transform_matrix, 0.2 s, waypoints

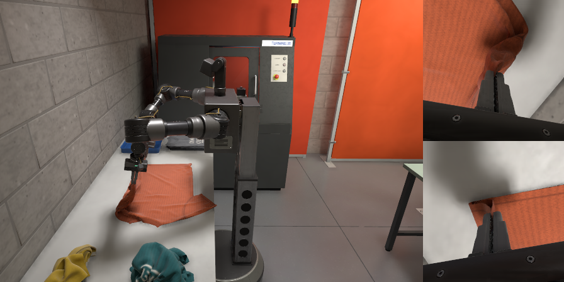R 546 -246 79, 18 0 -98, -98 -2 -18, 2. L 499 237 163, 21 2 -98, 96 20 21, 2. Base. Camera 109 1522 934, -1 -92 -39, -100 1 1
right matrix: 0.021 -0.984 0.176 0.546 -1.000 -0.020 0.003 -0.246 0.000 -0.176 -0.984 0.079; gripper: 0.002
left matrix: -0.203 0.956 0.210 0.499 0.979 0.204 0.016 0.237 -0.027 0.209 -0.978 0.163; gripper: 0.002
base: 0.000 0.000 0.000

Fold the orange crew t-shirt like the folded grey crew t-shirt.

right matrix: 0.021 -0.975 0.220 0.544 -1.000 -0.021 0.003 -0.247 0.001 -0.220 -0.976 0.074; gripper: 0.004
left matrix: -0.264 0.933 0.243 0.480 0.964 0.264 0.034 0.235 -0.033 0.243 -0.969 0.148; gripper: 0.000
